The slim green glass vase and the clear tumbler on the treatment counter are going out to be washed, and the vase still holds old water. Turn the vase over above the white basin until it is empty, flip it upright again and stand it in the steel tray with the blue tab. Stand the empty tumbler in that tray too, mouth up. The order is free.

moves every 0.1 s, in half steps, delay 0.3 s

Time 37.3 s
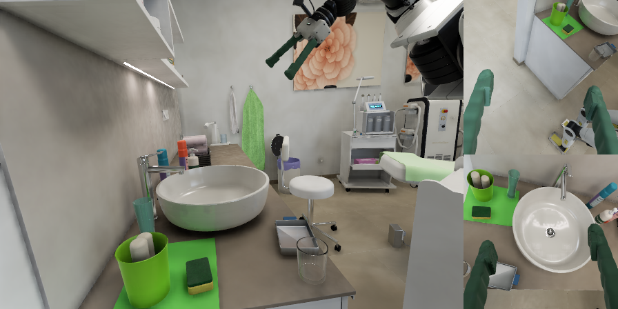C513 R539478436429570511475460588124e659433462 L583489194443558558566491574124e697477162

hold
R497508499499498498500
R495522496495494496500
R488544496491488494500
R481568496487484492500
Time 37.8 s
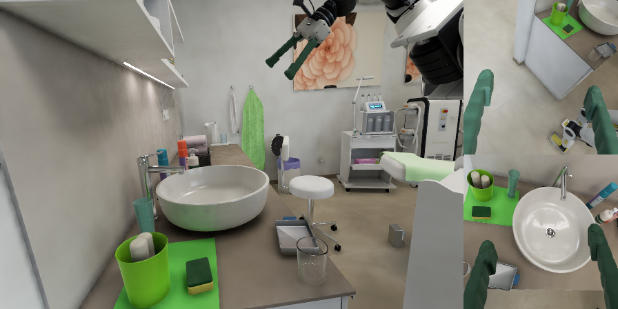C513 R539479436429570511474461588124e658434462 L583489194443558558566491574124e697477162

R475588495485480488500
R473600492486480486500
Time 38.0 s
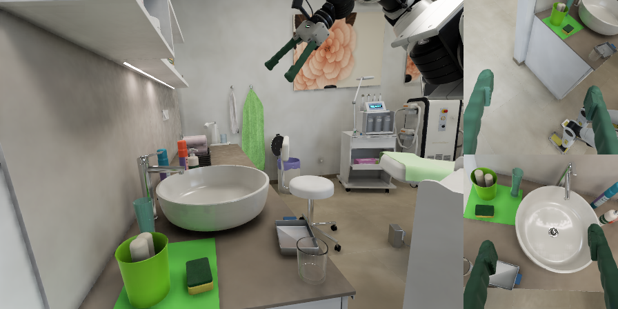C513 R539481435430571507472463588124e658435463 L583489194443558558566491574124e697477162

R472606487487480484500
R477608484489480483500
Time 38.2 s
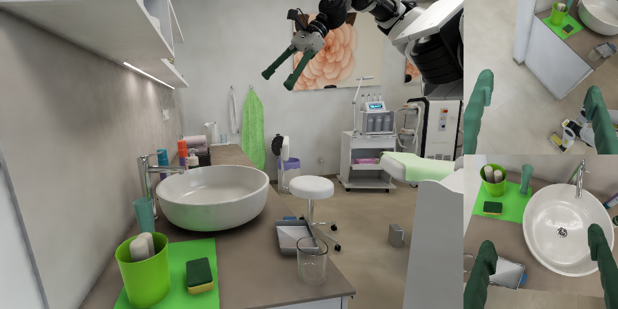C513 R535492435433575497462470588124e652444470 L583489194443558558566491574124e697477162

R484608479492482484500
R489608476493484486500
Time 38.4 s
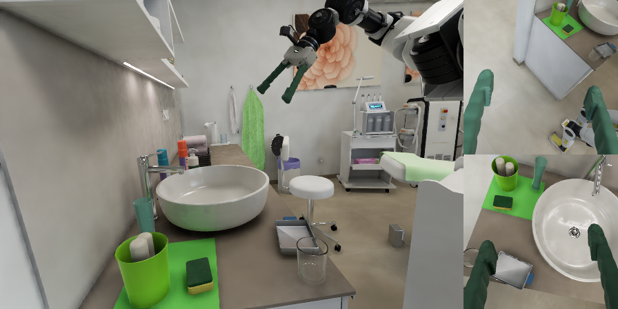C513 R532503433439578488454477586124e647449473 L583489194443558558566491574124e697477162

R495608470496486486500
R500606467497488488500
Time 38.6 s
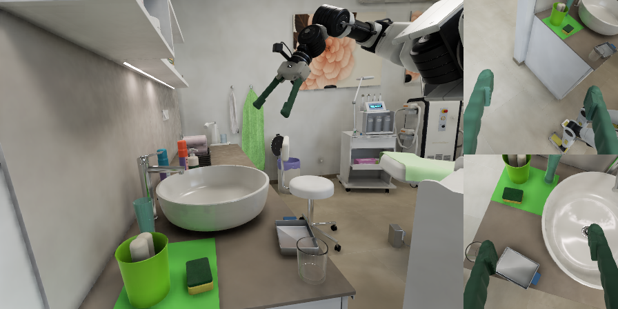C513 R530515431445581481447483583124e641453476 L583489194443558558566491574124e697477162

R508604461497488488500
R515600457498488489500
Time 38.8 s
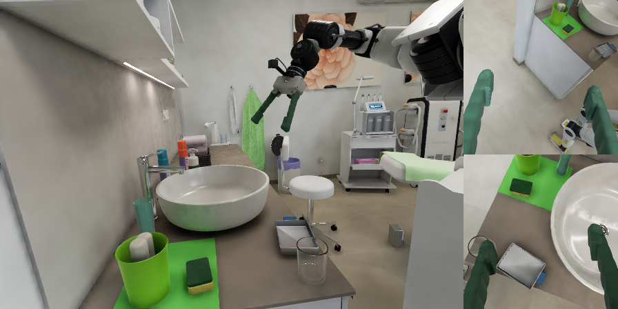C513 R529526428450583476442488580124e636456478 L583489194443558558566491574124e697477162

R521596452499490491500
R526594449499492491500
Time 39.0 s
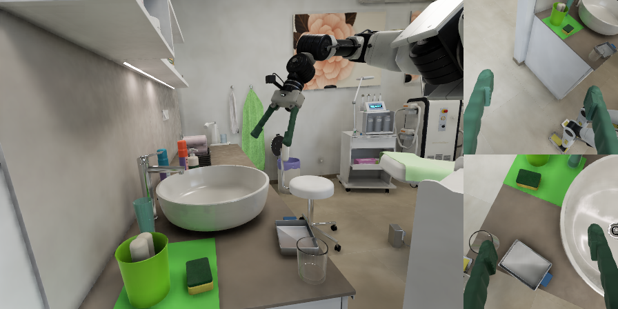C513 R530538424455585473437492578124e630460479 L583489194443558558566491574124e697477162

R532590443500492493500
R537588440500492493500
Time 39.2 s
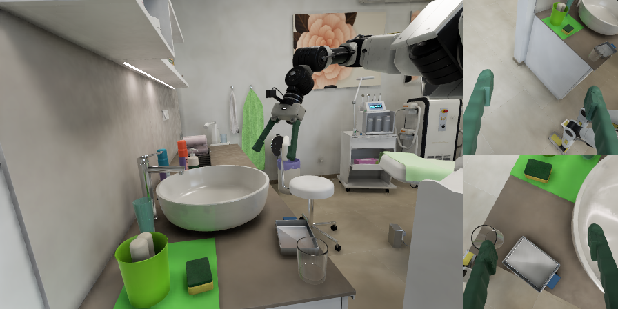C513 R531546421458586471435494576124e628461479 L583489194443558558566491574124e697477162

R541582439501494494500
R546578436501494494500
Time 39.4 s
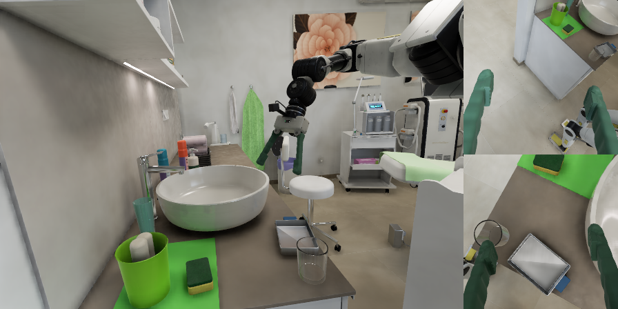C513 R535558413463588469432496573124e620468480 L583489194443558558566491574124e697477162

R550572434499496496500
R553570431499496496500
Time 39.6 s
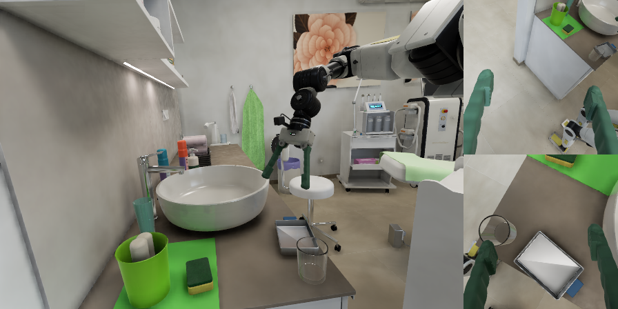C513 R538565409465588469430498572124e618470481 L583489194443558558566491574124e697477162

R544554447
R527530468
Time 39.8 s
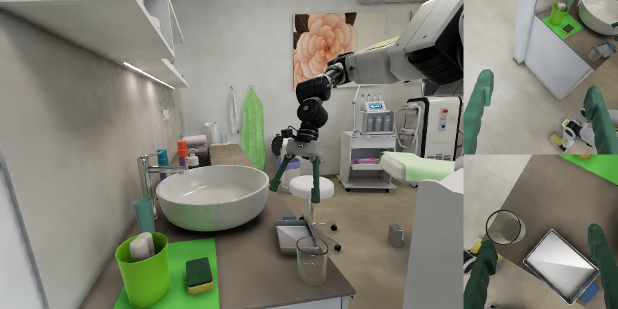C513 R545575400468589468429499570124e611479481 L583489194443558558566491574124e697476162

R515514483
R512512485
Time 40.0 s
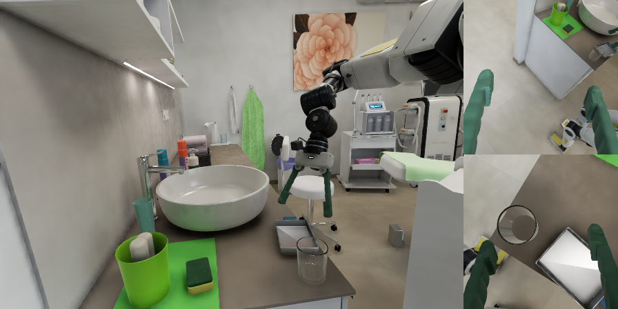C513 R549580394469590468428500569124e609482480 L583489194443558558566491574124e697476162

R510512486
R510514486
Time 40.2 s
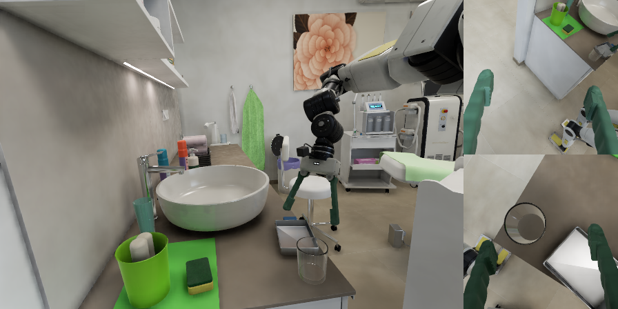C513 R551583392469589468428500569124e607486480 L583489194443558558566491574124e697477162

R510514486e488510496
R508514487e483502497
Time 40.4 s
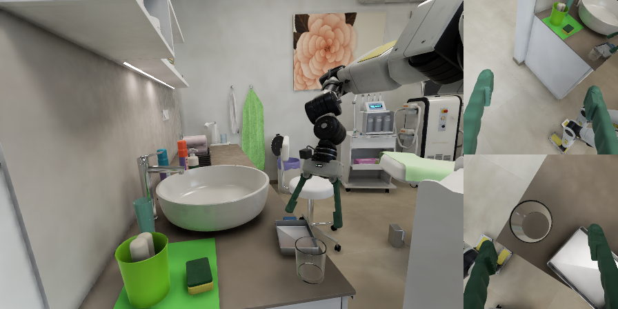C513 R552584390469590468428500569124e606489479 L583489194443558558566491574124e697477162

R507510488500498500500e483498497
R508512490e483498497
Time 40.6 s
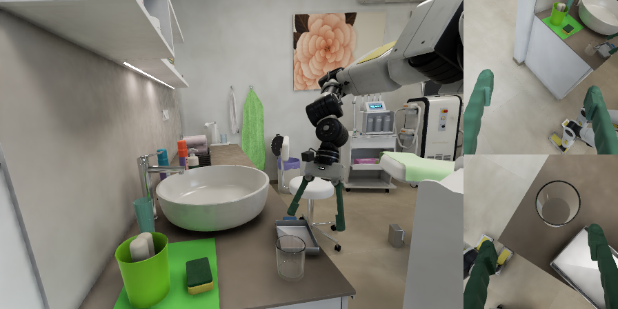C513 R554586389469590468428500569124e605490479 L583489194443558558566491574124e697477162

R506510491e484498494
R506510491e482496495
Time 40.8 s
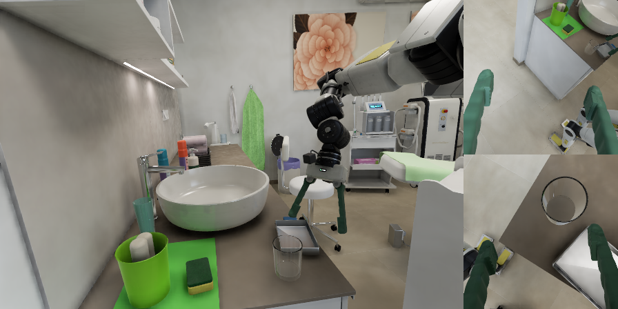C513 R554586388469589468428500569124e604490479 L583489194443558558566491574124e697477162

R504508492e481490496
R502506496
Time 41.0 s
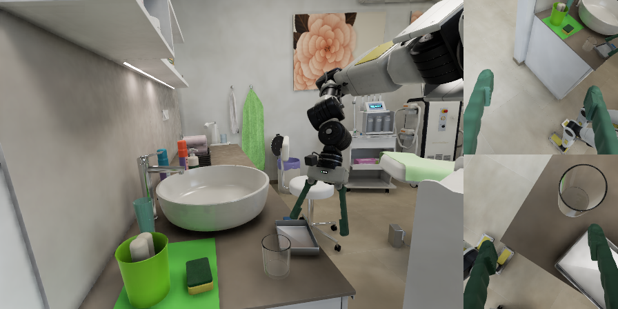C513 R554588387469590468427500569124e603490479 L583489194443558558566491574124e697477162

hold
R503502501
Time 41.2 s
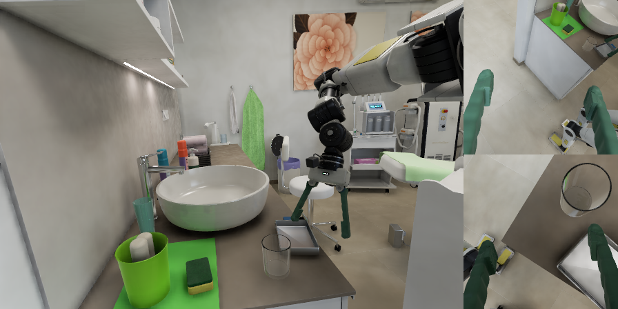C513 R555589386469590468427500569124e601490478 L583489194443558558566491574124e697476162

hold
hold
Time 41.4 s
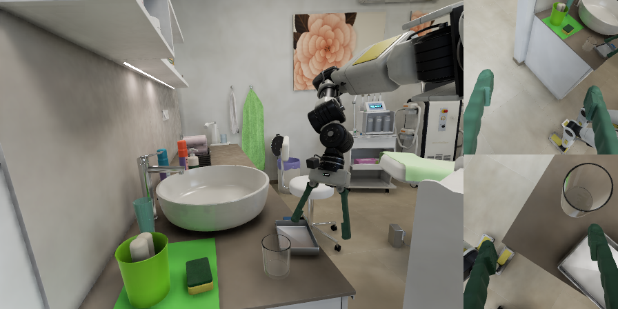C513 R555589386469590468427500569124e599489478 L583489194443558558566491574124e697477162

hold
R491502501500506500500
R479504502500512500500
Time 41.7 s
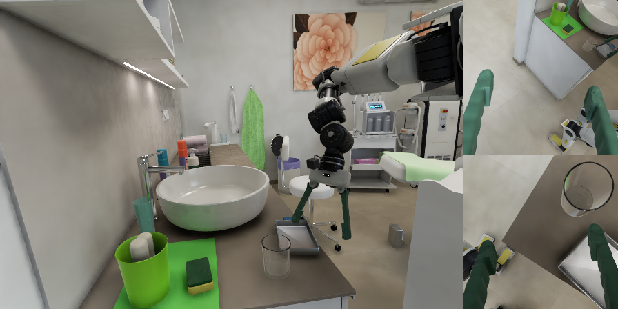C513 R555589386469590468427500569124e599489478 L583489194443558558566491574124e697477162

R462508504500520500500
R445514508502526499500
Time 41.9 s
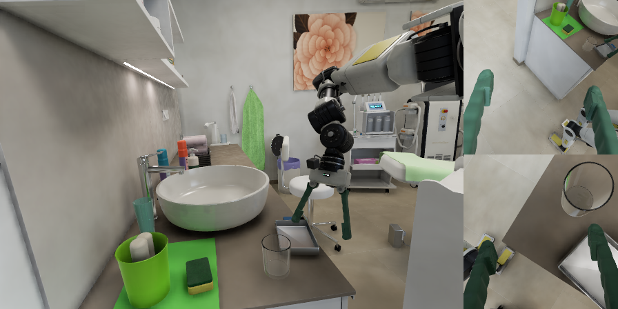C513 R555589386469590468428500570124e599489478 L583489194443558558566491574124e697477162

R432520506502532499500
R421528504500536500500
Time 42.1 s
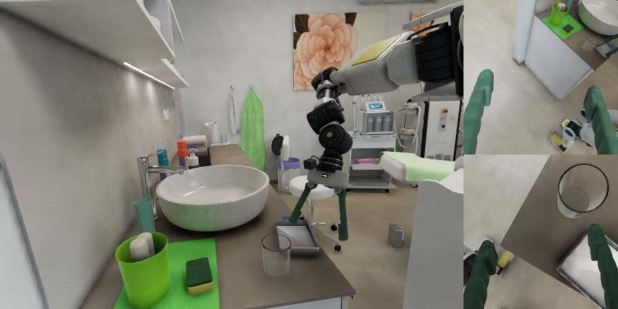C513 R551590386467590470433500575124e596490477 L583489194443558558566491574124e697477162

R420542503500536500500
R423552500501530502500e431526462
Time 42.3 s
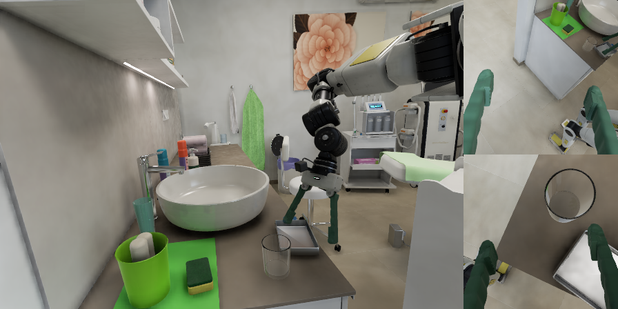C513 R544592387464590474442500582124e590491474 L583489194443558558566491575124e697477162

R442554495501518502500e445526464
R462550494501508502500e463524474
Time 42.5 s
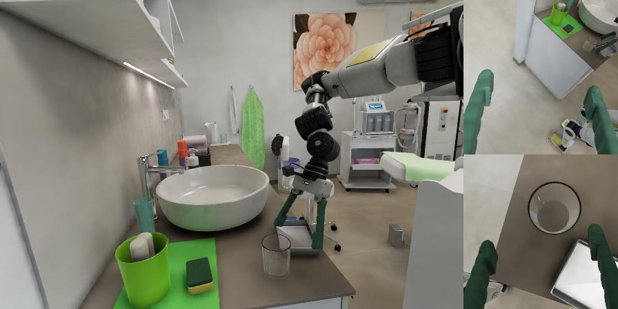C513 R535596387462590479454501589124e583494471 L583489194443558558566491575124e697477162

R479538494
R491522497
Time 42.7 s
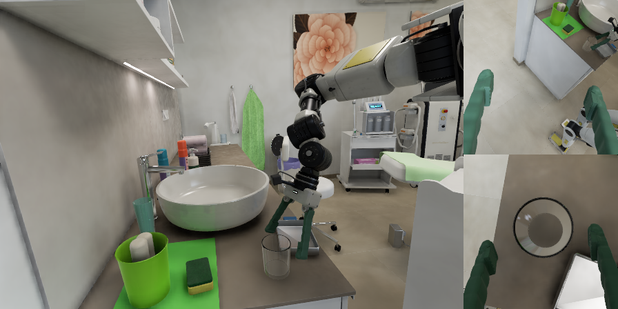C513 R528602387460590483461500592124e576496467 L583489194443558558566491574124e697476162

R496510498
R500504500
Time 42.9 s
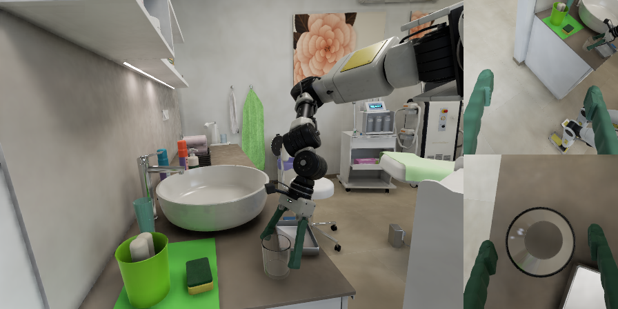C513 R526606386459590483462500592124e574499465 L583489194443558558566491574124e697477162

hold
R500500500500500500460
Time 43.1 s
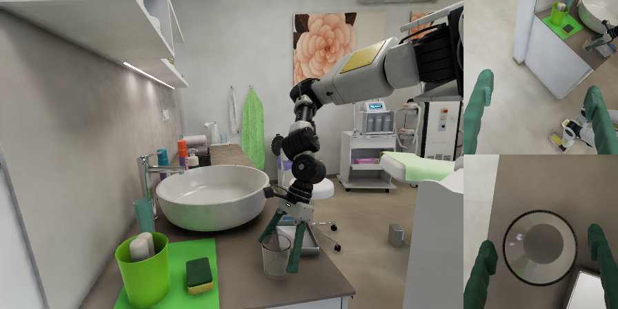C513 R526608386459590483462500592124e573499464 L583489194443558558566491574124e697477162

R500500500500500500460
R500500500500500500460
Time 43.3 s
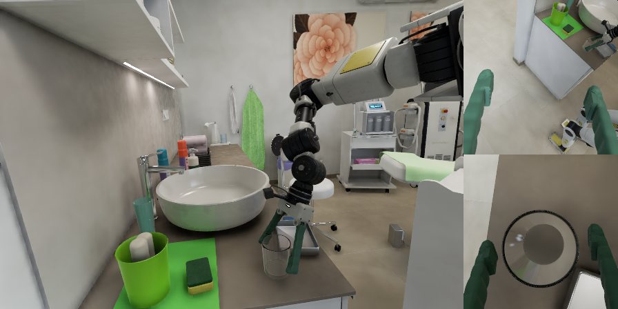C513 R525608386459590483462500592124e573500464 L583489194443558558566491574124e697477162

R500500500500500500460
R500500500500500500466
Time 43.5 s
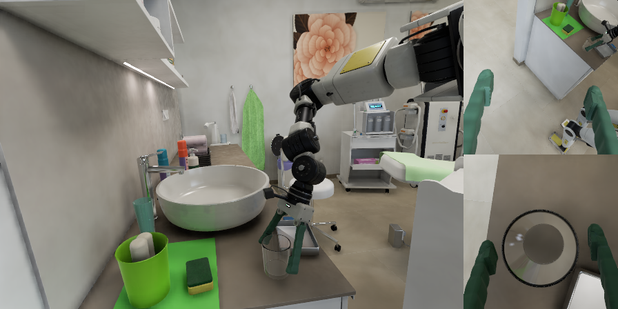C513 R525608386459590483462500592121e573500464 L583489194443558558566491574124e697477162

hold
hold
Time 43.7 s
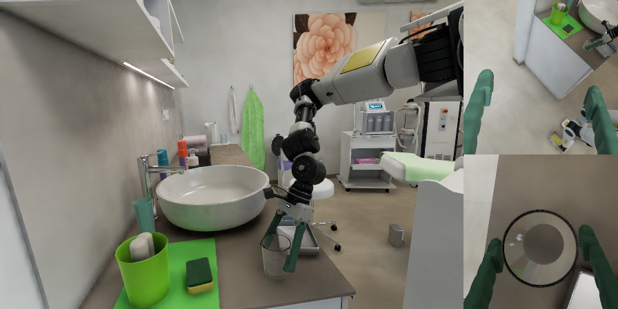C513 R525608386459590483462500592088e573500464 L583489194443558558566491574124e697477162

hold
hold
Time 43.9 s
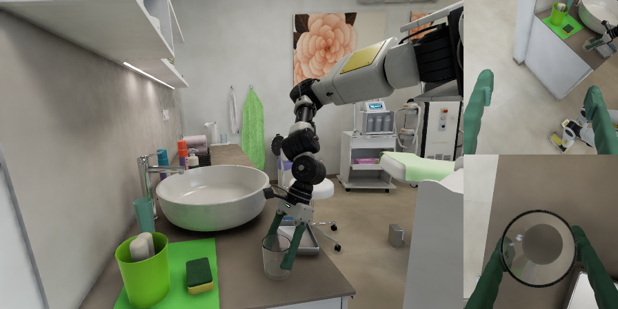C513 R525608386459590483462500592078e573500464 L583489194443558558566491574124e697477162

hold
R501484502500502500500
R503468505500504500500
R506448516500510500500
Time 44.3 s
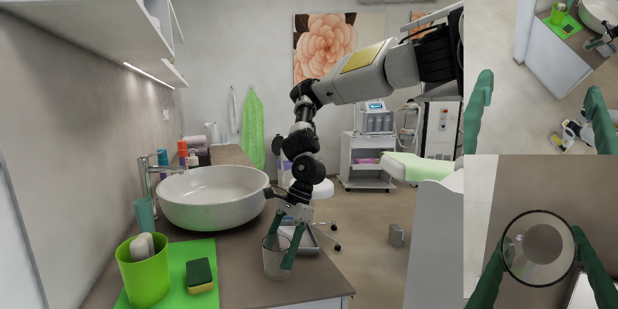C513 R525608386459590483462500592078e573500464 L583489194443558558566491574124e697477162

R511440531500516500500
R516450554500518500500
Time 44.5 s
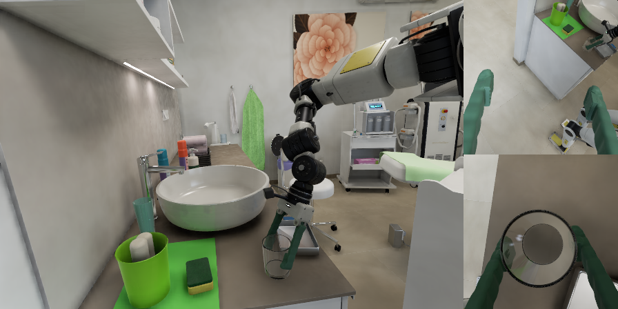C513 R526606386459590483463500593078e574498465 L583489194443558558566491574124e697477162

R526470572500518500500
R544488584500520500500
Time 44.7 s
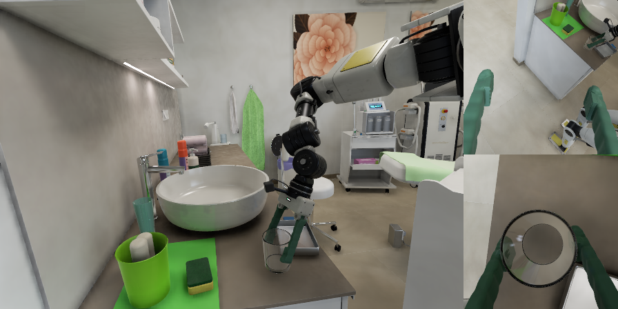C513 R526600388458590485466500594078e577495467 L583489194443558558566491574124e697477162

R560498587500522500500
R565504579500520500500
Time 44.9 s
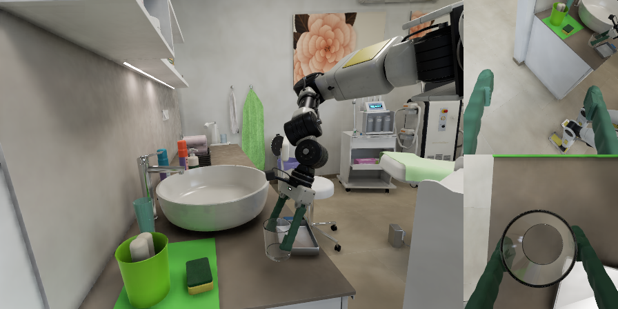C513 R529596395458590488473500596078e584492472 L583489194443558558566491574124e697477162

R559508564500516500500
R544510545500512500500
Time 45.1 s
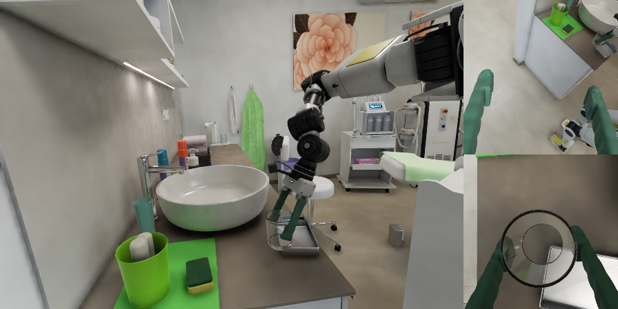C513 R534595404457590491480500598078e595490476 L583489194443558558566491574124e697477162

R529508529500508500500
R514504514
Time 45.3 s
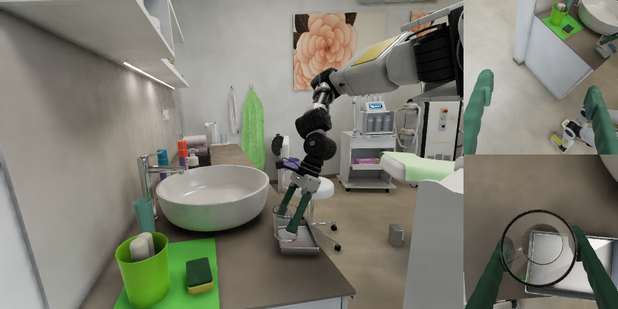C513 R541596412456590494487500599078e604488479 L583489194443558558566491574124e697477162

hold
R500500500
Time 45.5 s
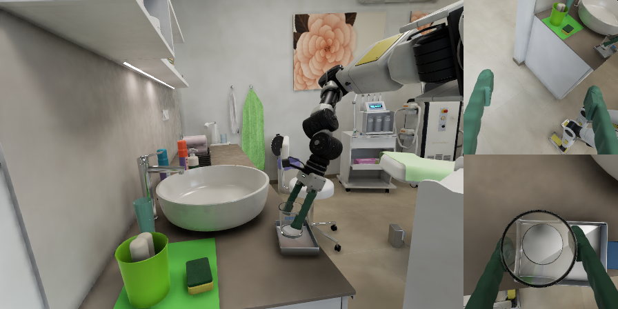C513 R545597416456590496491500600078e609487480 L583489194443558558566491574124e697477162

hold
hold
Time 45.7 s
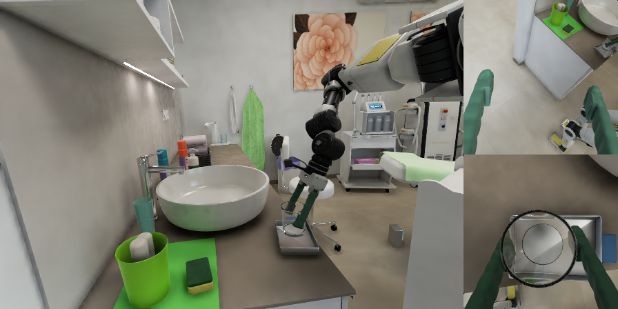C513 R546597417456590496492500600078e610487480 L583489194443558558566491574124e697477162

R500498500
R498504497
R491514489
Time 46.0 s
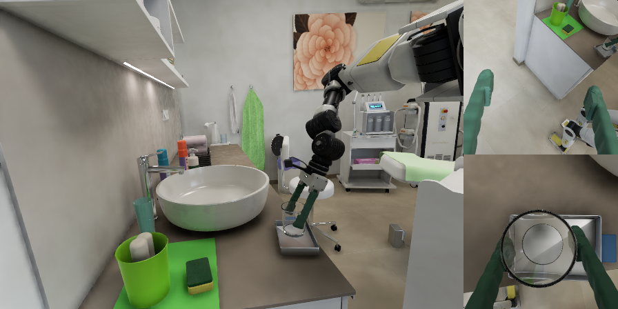C513 R546597417456590496492500600078e609487480 L583489194443558558566491574124e697477162

R487528484
R487538484
R492538488
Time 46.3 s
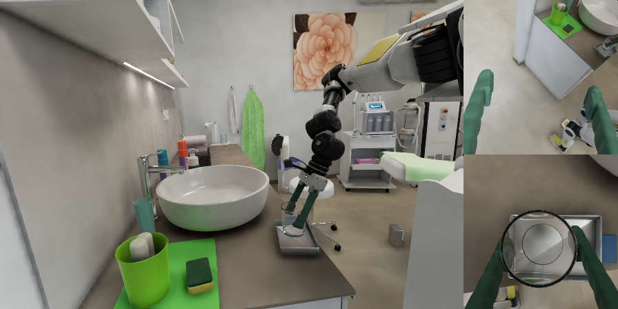C513 R546598417456590496492500600078e609487480 L583489194443558558566491574124e697477162

R497526492
R501514497
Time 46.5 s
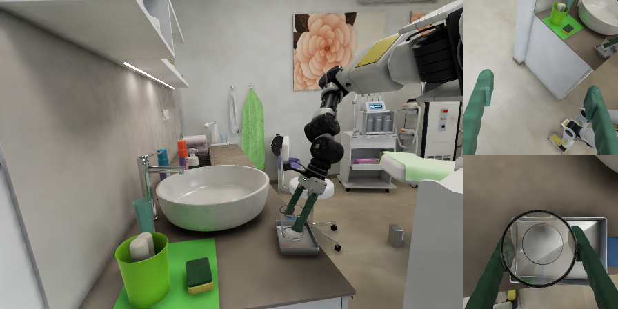C513 R544601415456590496492500600078e605489479 L583489194443558558566491574124e697477162

hold
hold
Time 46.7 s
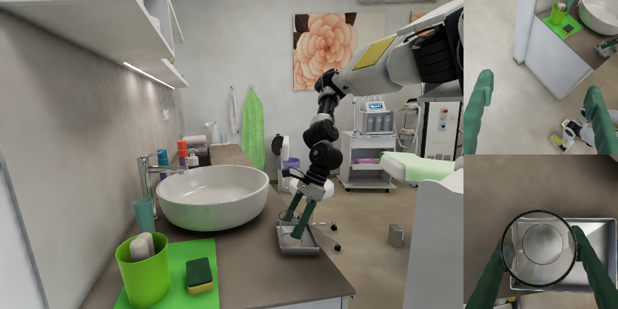C513 R543606414456590496492500600078e601492478 L583489194443558558566491574124e697476162

hold
R500502500500500500524
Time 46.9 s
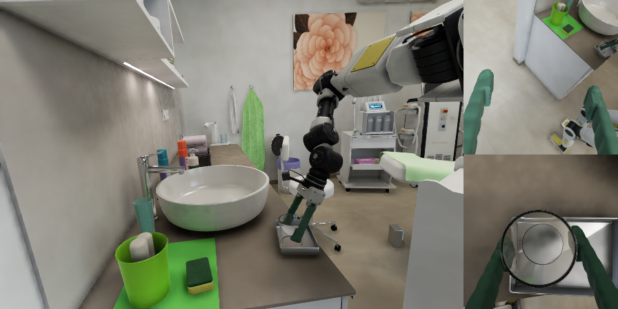C513 R543607414456590496492500600078e600492478 L583489194443558558566491574124e697476162

hold
hold
hold
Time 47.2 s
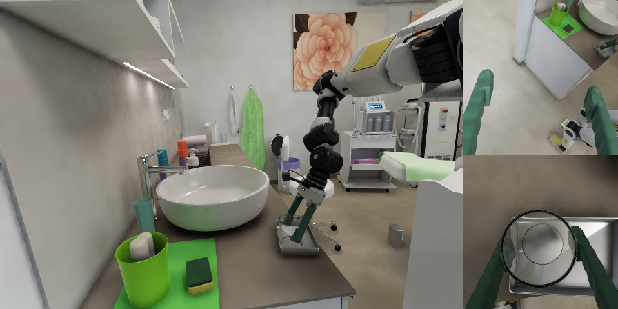C513 R543607414456590496492500600078e600492478 L583489194443558558566491574124e697477162

hold
hold
